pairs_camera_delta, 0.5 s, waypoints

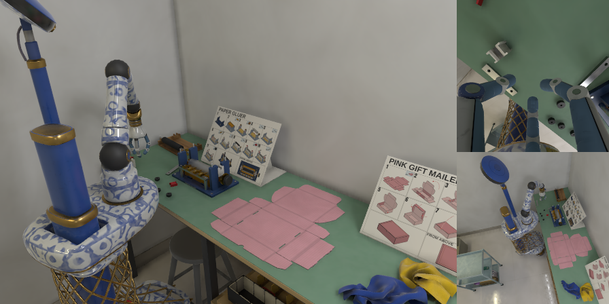R -440 5 1953, 6 91 41, 88 15 -45, 37, tips 0 -38 147, 18 11 147, -18 10 147. Base. Camera 915, -6 -90 -43

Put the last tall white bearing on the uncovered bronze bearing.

position x=-58 y=+22 z=+48 rotation rx=+2.3 ry=+22.5 rz=+10.4 grip=+1 thumb thumb_x=+0 thumb_y=-1 thumb_z=+0 index index_x=+1 index_y=+0 index_z=+0 middle middle_x=+0 middle_y=+0 middle_z=+0 | base forward=+0 left=+0 turn_left=+0.0
